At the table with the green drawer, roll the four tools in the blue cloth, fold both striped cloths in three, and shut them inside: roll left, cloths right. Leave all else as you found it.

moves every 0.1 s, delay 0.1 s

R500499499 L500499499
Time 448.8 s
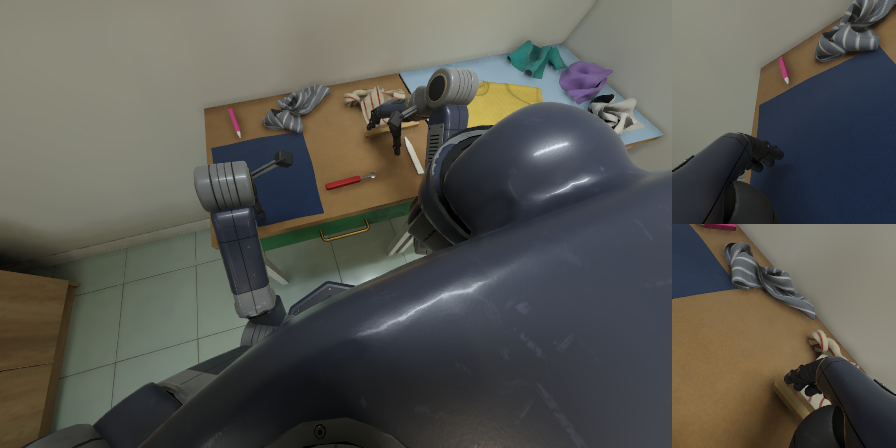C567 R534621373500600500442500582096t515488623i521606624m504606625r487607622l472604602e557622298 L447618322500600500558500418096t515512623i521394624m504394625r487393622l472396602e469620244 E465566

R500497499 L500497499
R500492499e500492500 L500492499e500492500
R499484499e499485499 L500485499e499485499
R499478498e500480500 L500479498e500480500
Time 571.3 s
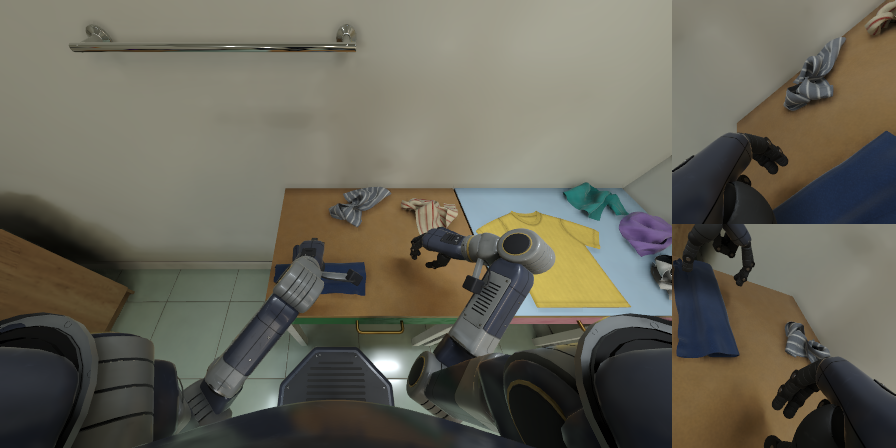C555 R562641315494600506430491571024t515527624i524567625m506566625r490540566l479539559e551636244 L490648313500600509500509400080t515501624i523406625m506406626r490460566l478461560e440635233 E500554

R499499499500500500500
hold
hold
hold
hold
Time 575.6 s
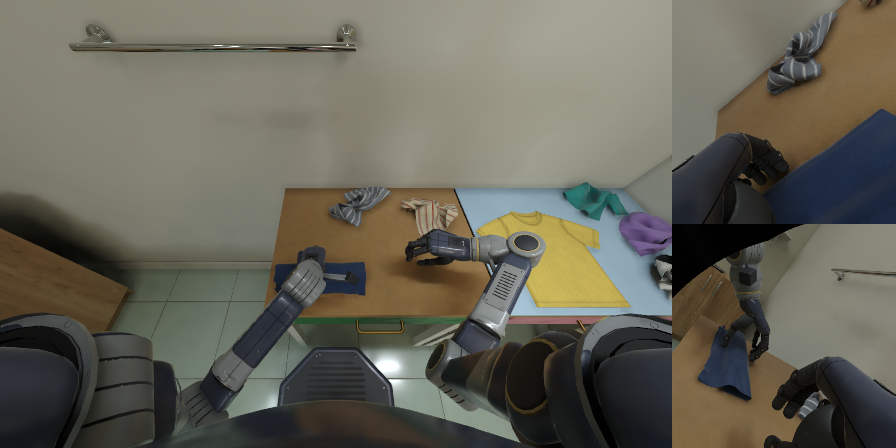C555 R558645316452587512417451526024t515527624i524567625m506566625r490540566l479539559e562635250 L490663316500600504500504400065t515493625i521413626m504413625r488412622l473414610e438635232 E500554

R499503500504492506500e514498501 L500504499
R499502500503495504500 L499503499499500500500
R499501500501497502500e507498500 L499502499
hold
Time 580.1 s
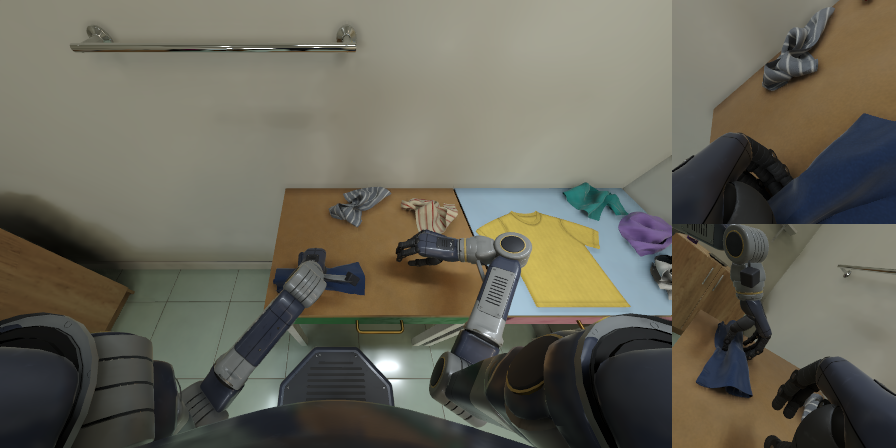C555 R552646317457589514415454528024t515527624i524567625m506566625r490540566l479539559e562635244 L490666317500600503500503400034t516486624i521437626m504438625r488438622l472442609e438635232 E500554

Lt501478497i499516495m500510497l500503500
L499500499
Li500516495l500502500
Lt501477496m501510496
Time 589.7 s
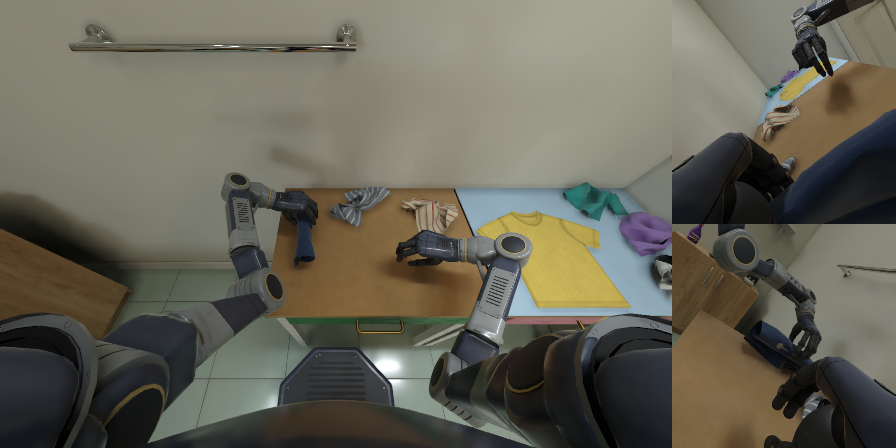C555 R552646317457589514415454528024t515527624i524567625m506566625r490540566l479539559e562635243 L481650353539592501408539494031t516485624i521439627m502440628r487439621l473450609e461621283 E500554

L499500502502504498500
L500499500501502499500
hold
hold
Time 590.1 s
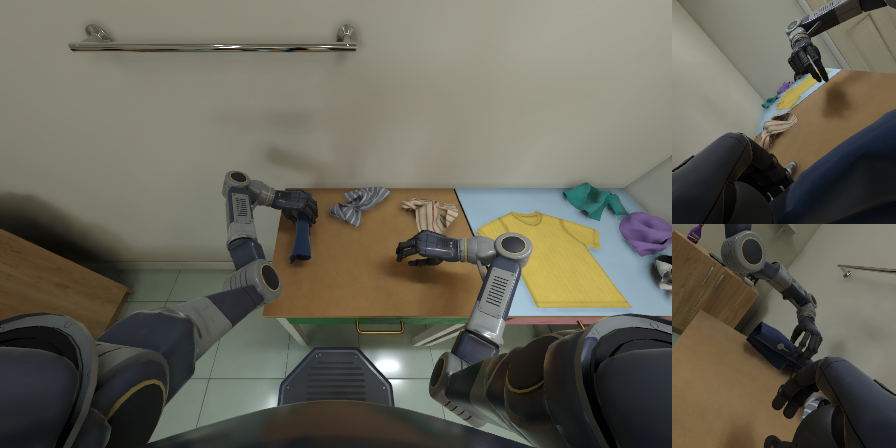C555 R553646316457589514415454528024t515527624i524567625m506566625r490540566l479539559e562635243 L481650354543591500409543500031t516485624i521439627m502440628r487439621l473450609e459618287 E500554

hold
hold
hold
hold
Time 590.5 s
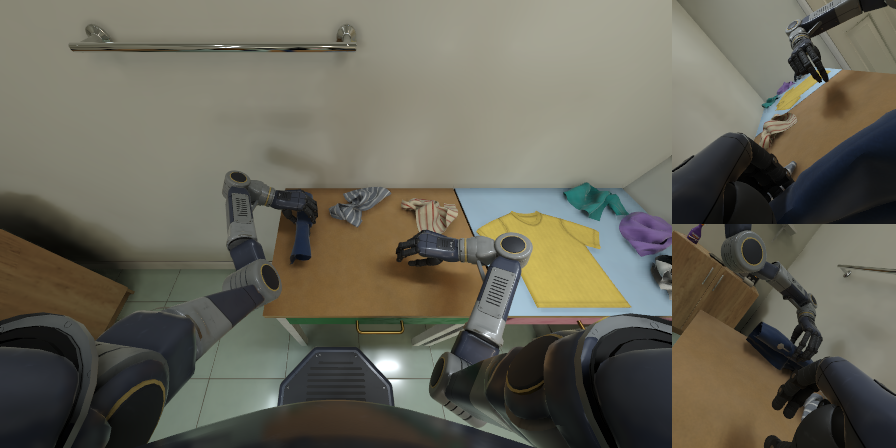C555 R552646317457589514415454528024t515527624i524567625m506566625r490540566l479539559e562635243 L481650354542591500409542500031t516485624i521439627m502440628r487439621l473450609e459618287 E500554

hold
hold
hold
hold
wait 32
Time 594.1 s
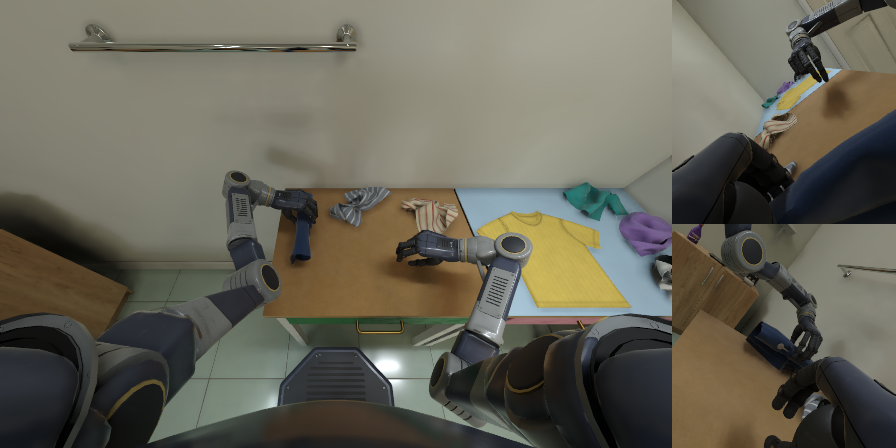C555 R552646317457589514415454528024t515527624i524567625m506566625r490540566l479539559e562635243 L481650354542591500409542500031t516485624i521439627m502440628r487439621l473450609e459618287 E500554

hold
hold
hold
hold
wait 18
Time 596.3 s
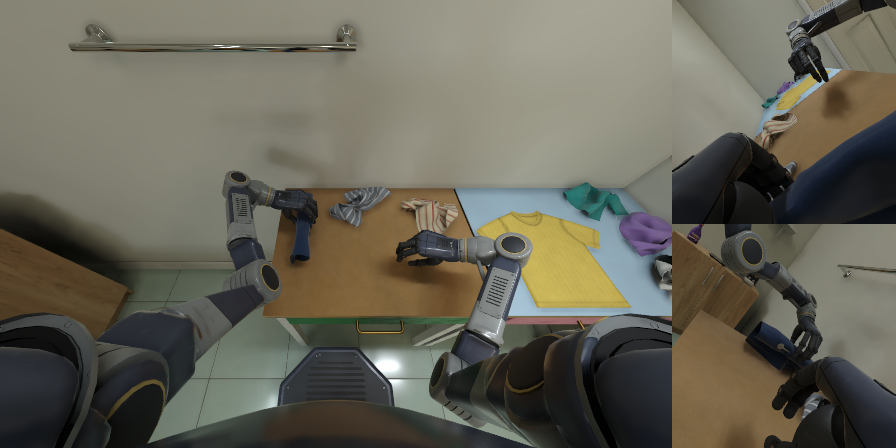C555 R552646317457589514415454528024t515527624i524567625m506566625r490540566l479539559e562635243 L481650354542591500409542500030t516485624i521439627m502440628r487439621l473450609e459618287 E500554

hold
hold
hold
hold
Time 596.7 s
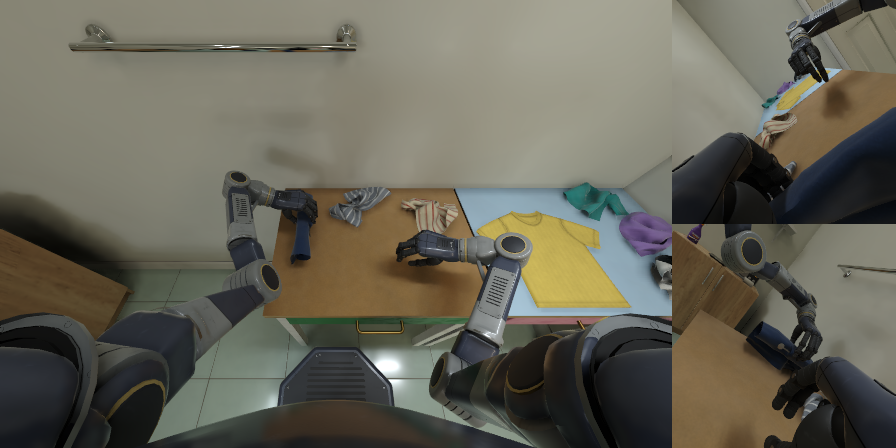C555 R552646317457589514415454528024t515527624i524567625m506566625r490540566l479539559e562635243 L481650354542591500409542500030t516485624i521440627m503441628r487439621l473450609e459618287 E500554

hold
hold
hold
hold
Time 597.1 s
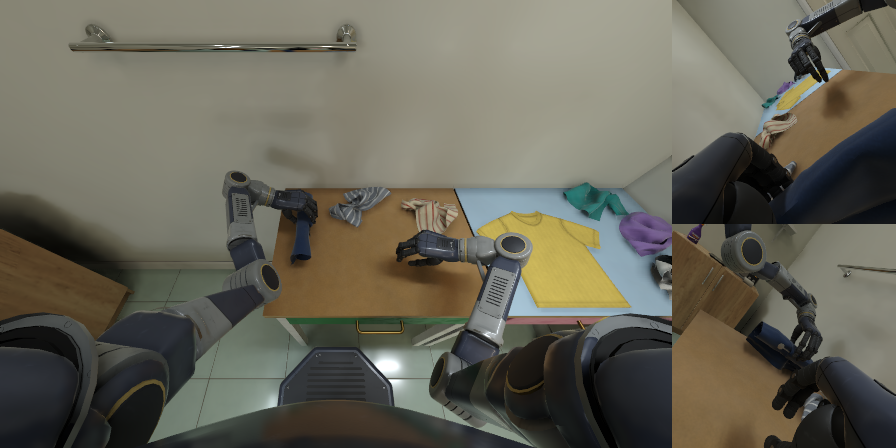C555 R552646317457589514415454528024t515527624i524567625m506566625r490540566l479539559e562635243 L481650354542591500409542500030t516485624i521440627m503441628r487439621l473450609e459618287 E500554

hold
hold
hold
hold
hold
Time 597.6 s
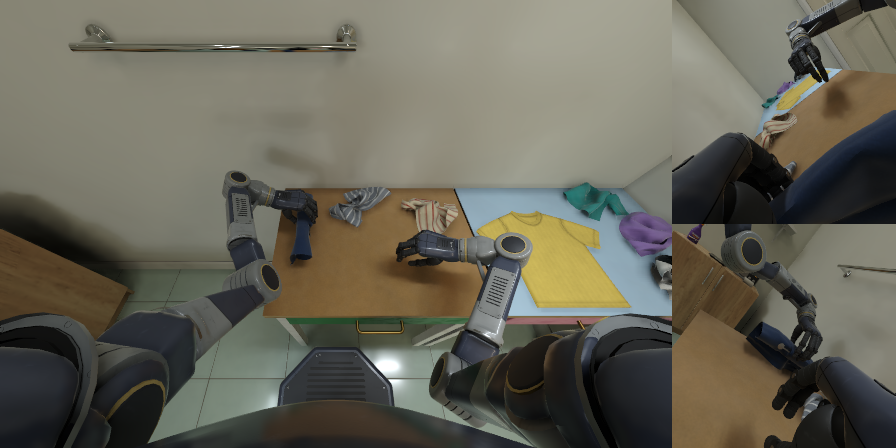C555 R552646317457589514415454528024t515527624i524567625m506566625r490540566l479539559e562635243 L481650354542591500409542500029t516485624i521440627m503441628r487439621l473450609e459618287 E500554

hold
hold
hold
hold
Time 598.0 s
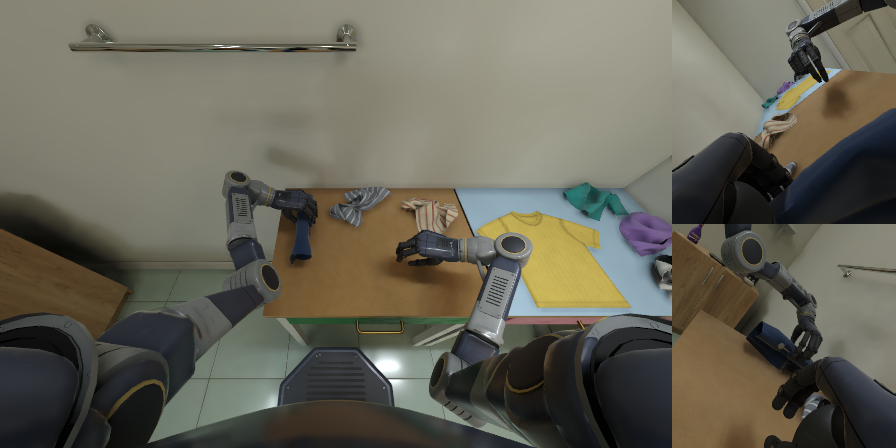C555 R552646317457589514415454528024t515527624i524567625m506566625r490540566l479539559e562635243 L481650354542591500409542500029t516485624i521440627m503441628r487439621l473450609e459618287 E500554

hold
hold
hold
hold
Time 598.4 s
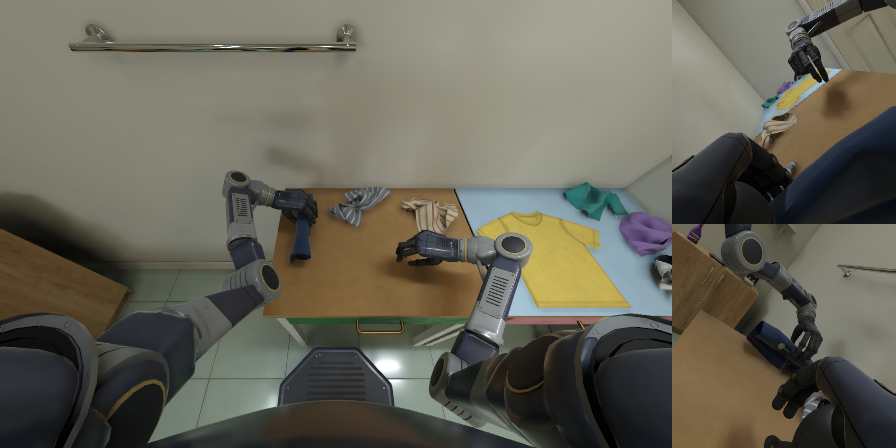C555 R552646317457589514415454528024t515527624i524567625m506566625r490540566l479539559e562635243 L481650354542591500409542500029t516485624i521440627m503441628r487439621l473450609e459618287 E500554

hold
hold
hold
Lt501482496i499515495m501509496l500501500
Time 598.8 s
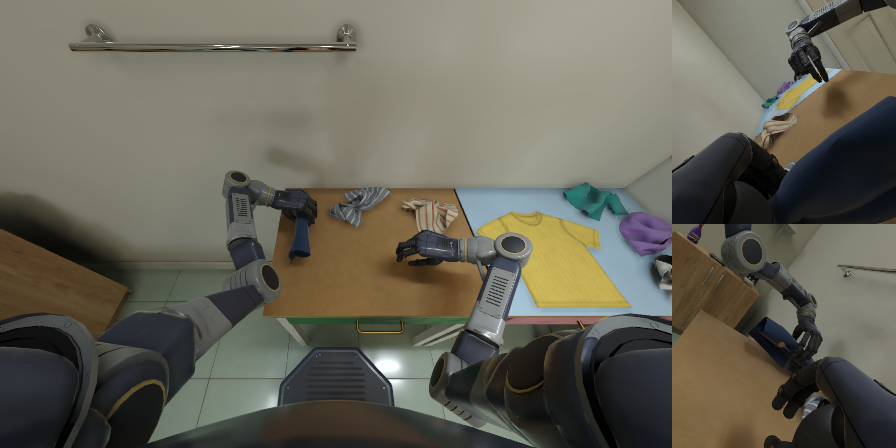C555 R552646317457589514415454528024t515527624i524567625m506566625r490540566l479539559e562635243 L481650354542591500409542500016t516476623i520445626m503446626r487440621l472450609e459618287 E500554

hold
hold
Lt501481496i500517494m501510496
hold
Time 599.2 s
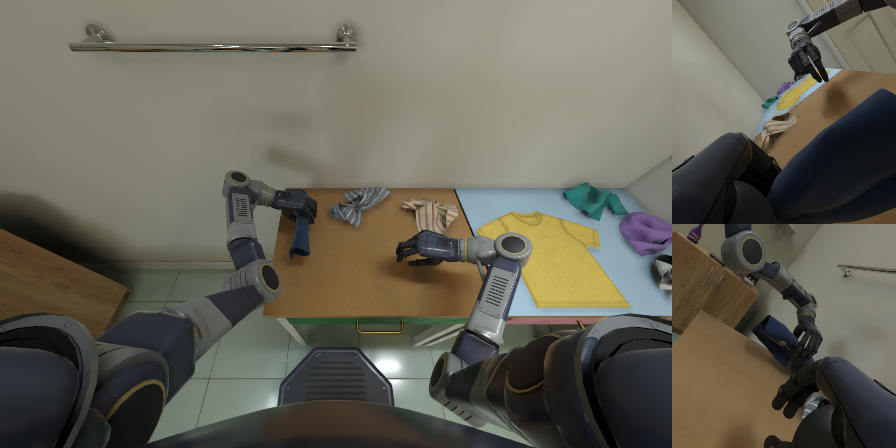C555 R552646317457589514415454528024t515527624i524567625m506566625r490540566l479539559e562635243 L481650354542591500409542500015t516476623i520444626m503447626r487440621l472450610e459618287 E500554

Lt501480496
Li499518494m502510496
hold
Lt500479495m502511495
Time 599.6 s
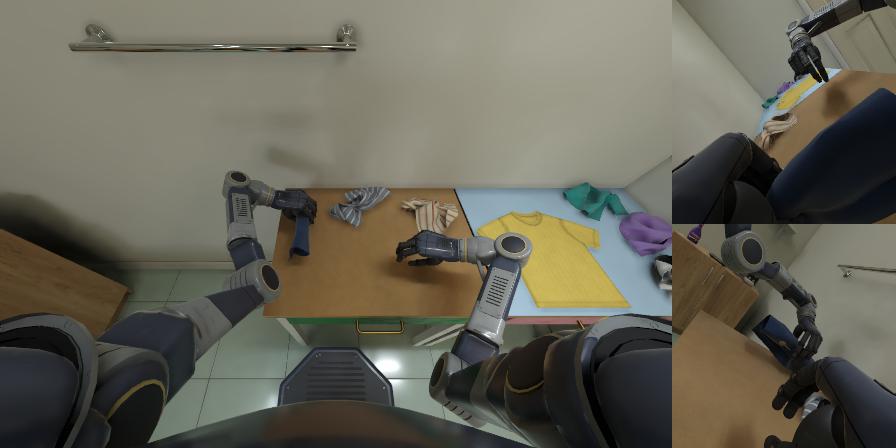C555 R552646317457589514415454528024t515527624i524567625m506566625r490540566l479539559e562635243 L481650354542591500409542500015t516476624i521444627m503447627r487440621l472450610e459618287 E500554

Li499519493
hold
hold
hold
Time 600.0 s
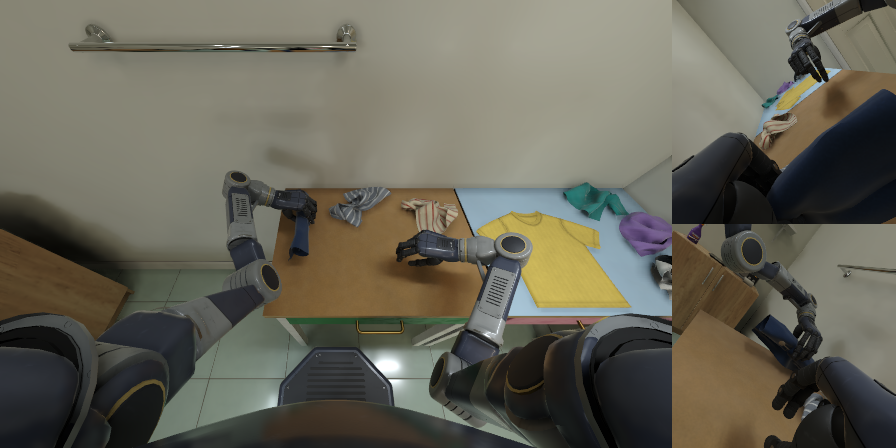C555 R552646317457589514415454528024t515527624i524567625m506566625r490540566l479539559e562635243 L481650354542591500409542500016t516477624i520444627m505448627r487440621l472450610e459618287 E500554

hold
hold
hold
hold
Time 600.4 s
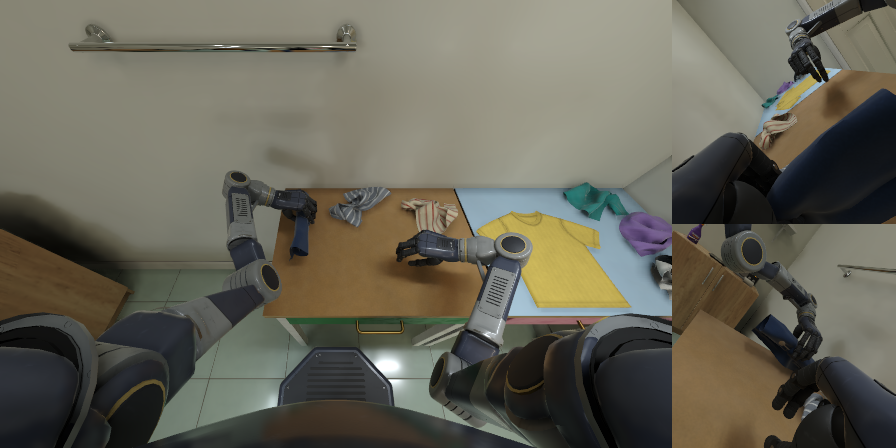C555 R552646317457589514415454528024t515527624i524567625m506566625r490540566l479539559e562635243 L481650354542591500409542500015t516477624i519445627m505448627r487440621l472450610e459618287 E500554

L499501499
L498503499t501477495
L497504499
L497505499i500516494
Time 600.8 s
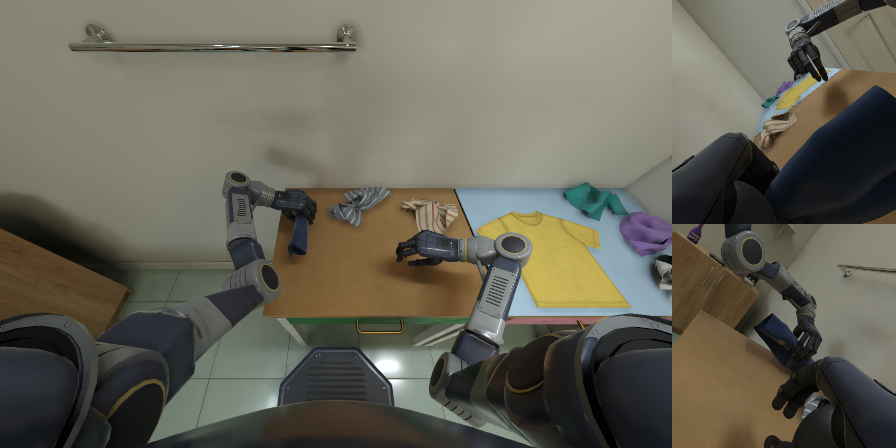C555 R552646317457589514415454528024t515527624i524567625m506566625r490540566l479539559e562635243 L480651354542591500409542500013t516477624i519448626m505450627r487440621l472450610e459618287 E500554

L497506499t501476494m500509495
L497506499i501517493
L496506499500500501500
L495505499500500502500
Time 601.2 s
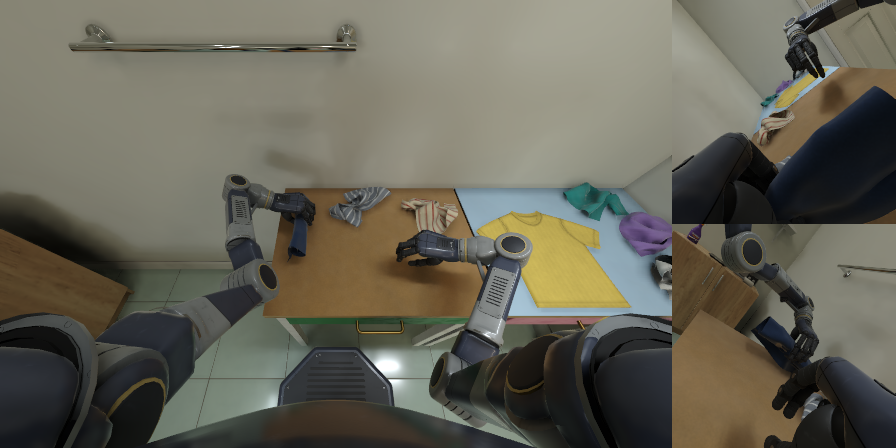C555 R552646317457589514415454528024t515527624i524567625m506566625r490540566l479539559e562635243 L479654354542591500409542500013t515477624i517447626m504450627r487440621l472450610e458618287 E500554

L495504499500500502500
L495504499500500502500
L494503499501500503500
L494503499501500503500
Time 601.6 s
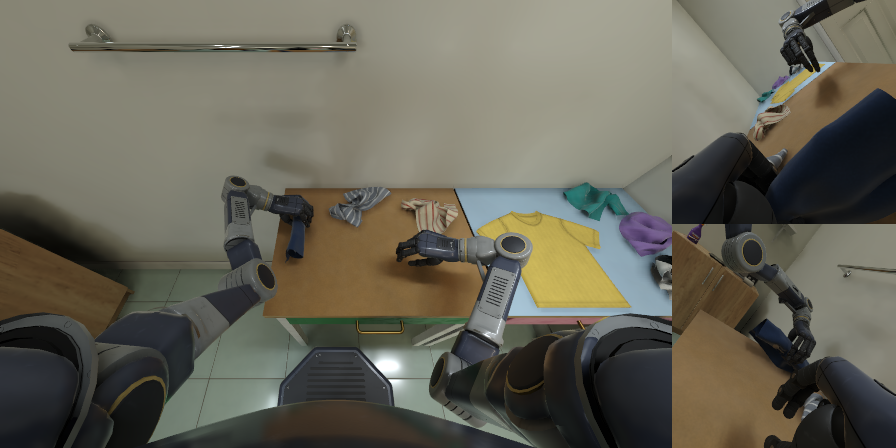C555 R552646317457589514415454528024t515527624i524567625m506566625r490540566l479539559e562635243 L477657354540592499408540500013t515478624i517448626m504451626r487440621l472450610e456618287 E500554

L494504498500500503500
L494504499500500503500
L494503499500500504500
L494502499500500505500
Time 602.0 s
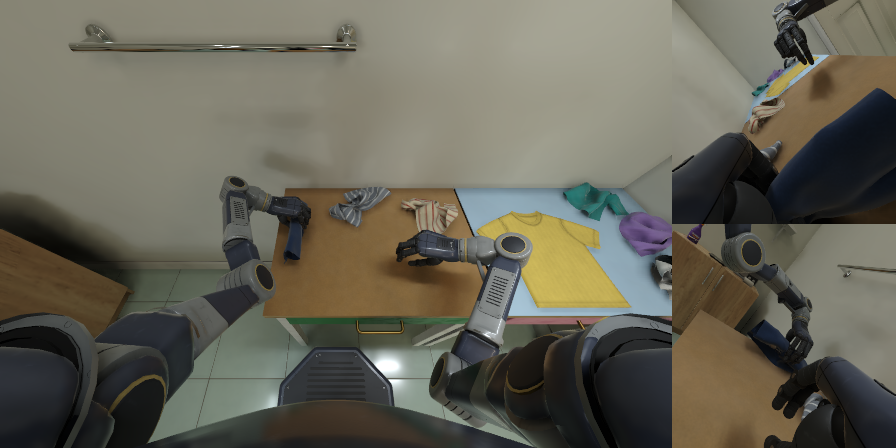C555 R552646317457589514415454528024t515527624i524567625m506566625r490540566l479539559e562635243 L474658354535593500407535500013t515478624i517448626m504451626r487440621l472450610e456619287 E500554

L494503499500500506500
L495503499500500506500
L495503499500500506500
L494503499501500506500
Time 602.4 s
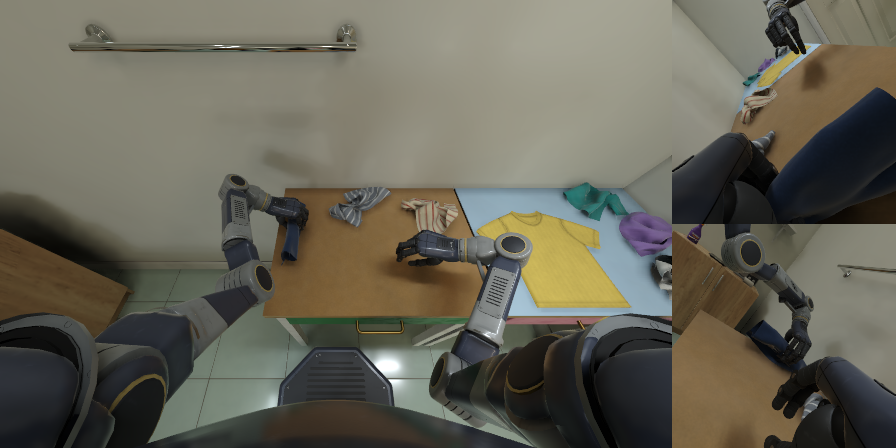C555 R552646317457589514415454528024t515527624i524567625m506566625r490540566l479539559e562635243 L471661354527596499404527500013t515478624i517448626m504451626r487440621l472450610e455619287 E500554

L494503499501500506500
L495502499500500506500
L495503499500500508500
L496504499500500509500
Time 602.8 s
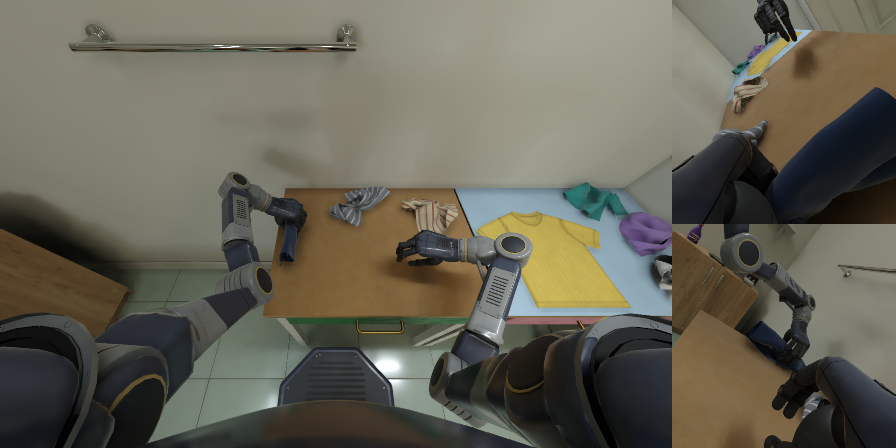C555 R552646317457589514415454528024t515527624i524567625m506566625r490540566l479539559e562635243 L468662354517598500402517500013t515478624i517448626m504451626r487440621l472450610e455619286 E500554

L497503499500500507500
L497501499500500505500
L498500499500500503500
hold
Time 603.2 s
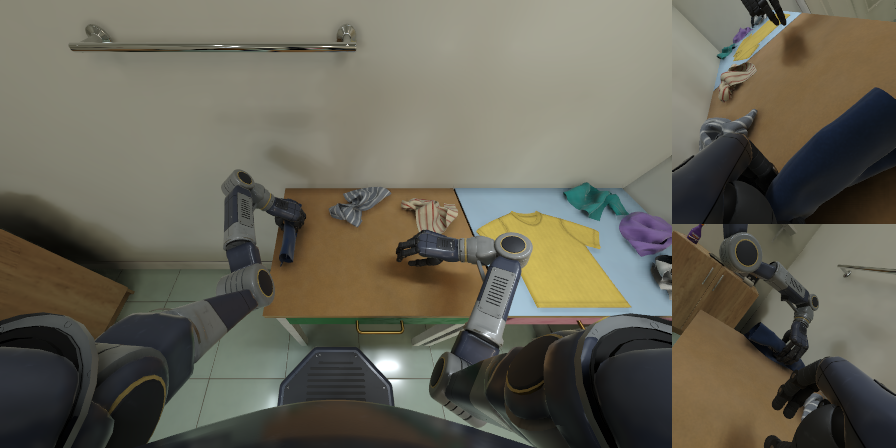C555 R552646317457589514415454528024t515527624i524567625m506566625r490540566l479539559e562635243 L467664354507600500400507500013t515478624i517448626m504451626r487440621l472450610e455620285 E500554

hold
hold
hold
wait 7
Lt501480496i503512496m500503498r500498501l499497501
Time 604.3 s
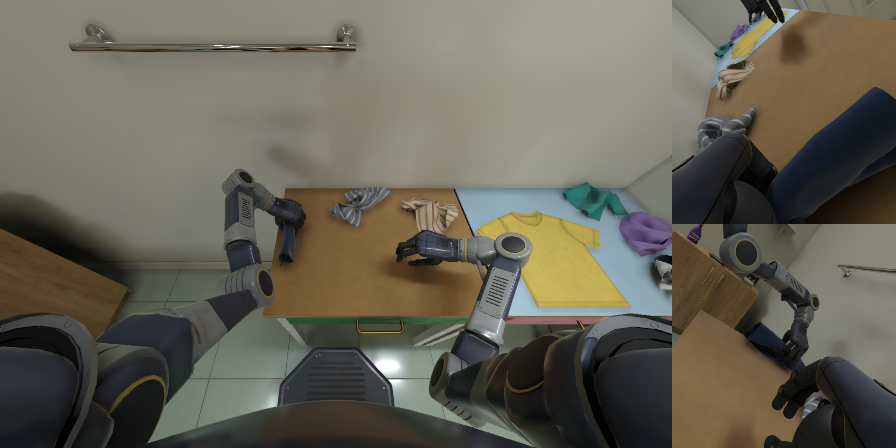C555 R552646317457589514415454528024t515527624i524567625m506566625r490540566l479539559e562635243 L466664354505600500400505500013t515477624i517448626m504451626r487440621l472450610e455620285 E500554

Lt500494499i504497500m500492499r500488502l497486502
Lt500509501i502476501m499469502r500482501l498472501
Lt500514501i501469500m500472500r500479500l501471499
Lt500515500i501471497m500479498r500486499
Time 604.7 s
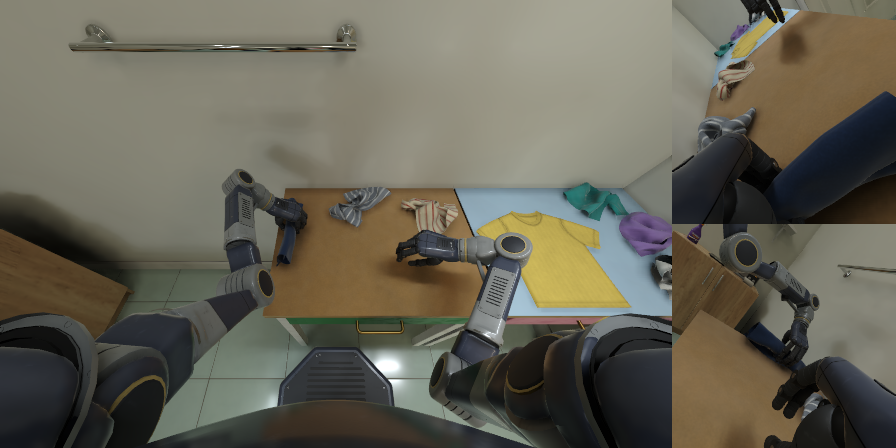C555 R552646317457589514415454528024t515527624i524567625m506566625r490540566l479539559e562635243 L466664354505600500400505500032t515480625i520436628m504432628r487426622l469430612e455620285 E500554

L500500499i501486497m501489497l502489498
Lt500502500i501496499m500494499l502495499
Lr500499500
hold
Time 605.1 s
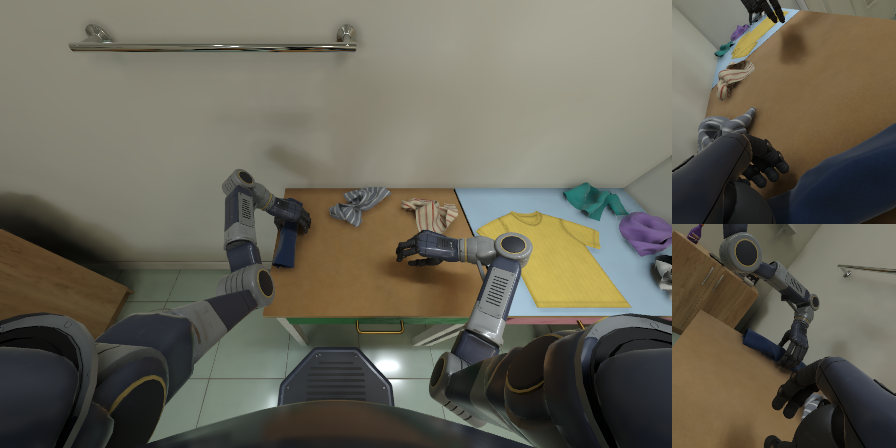C555 R552646317457589514415454528024t515527624i524567625m506566625r490540566l479539559e562635244 L466664354505600500400505500061t515492624i521415625m504416625r487416621l472414609e455620285 E500554

hold
hold
hold
L500497499
L499495499
